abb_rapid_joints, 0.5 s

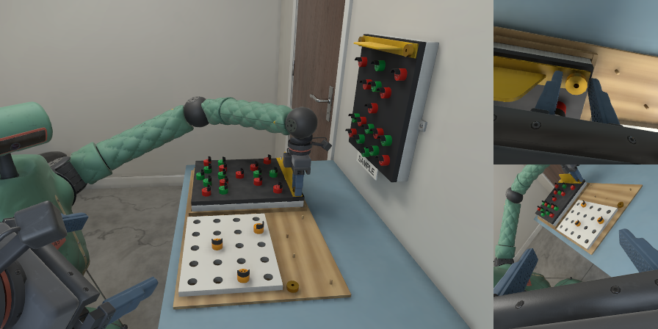R joints 64 101 -24 104 153 -77 -15, 493 -568 310, 43 81 -40, 73 -57 -37, 110. L joints 112 20 -95 77 -71 96 -127, 863 -5 73, 1 0 -100, -6 -100 0, 35. Torso joints 269. Base. Camera 617 -887 561, 9 91 -41, 99 -10 1
T_ROB_R: MoveAbsJ [64.2,100.8,-24.0,104.0,153.4,-77.2,-15.0], vmax, fine, tool0;
T_ROB_R: g_MoveTo 110.0;
T_ROB_L: MoveAbsJ [112.2,20.1,-95.3,76.5,-70.7,96.4,-126.9], vmax, fine, tool0;
T_ROB_L: g_MoveTo 35.5;
Set_torso [269.3];
Set_base [0.0,0.0,0.0];

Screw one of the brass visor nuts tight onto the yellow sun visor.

T_ROB_R: MoveAbsJ [64.3,101.0,-24.3,104.1,153.5,-77.1,-15.2], vmax, fine, tool0;
T_ROB_L: MoveAbsJ [115.9,19.5,-101.4,76.2,-66.0,93.1,-66.6], vmax, fine, tool0;
Set_torso [270.4];
Set_base [0.1,0.0,0.0];
